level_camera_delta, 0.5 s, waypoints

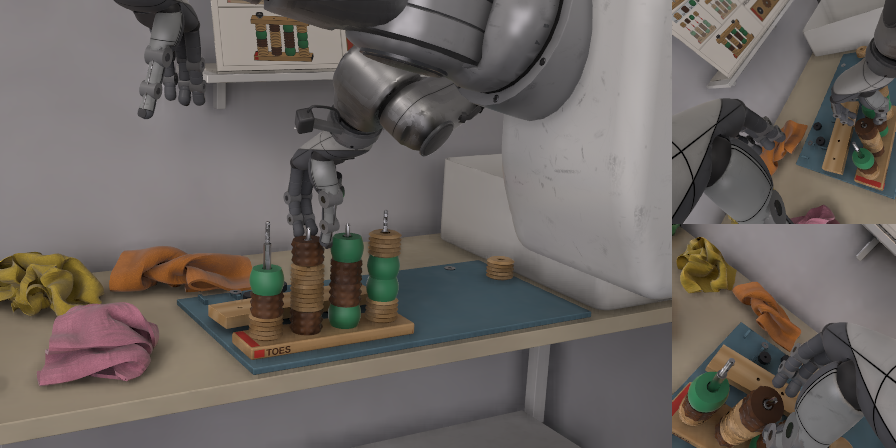R -17 332 1240, 0 100 1, -46 -1 89, 37, tips 14 23 134, 26 77 135, 7 76 135, -11 47 60. L -179 159 1144, 0 100 0, -21 0 -98, 104, tips 9 10 133, 25 -112 135, 6 -113 135, -11 -113 131. Base. Camera 1288, 1 25 97, 100 -3 0

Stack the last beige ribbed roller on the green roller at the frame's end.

R579460581501500498517t499492500i500509500m500510500r500498508 L501500500500500500500 B500500500
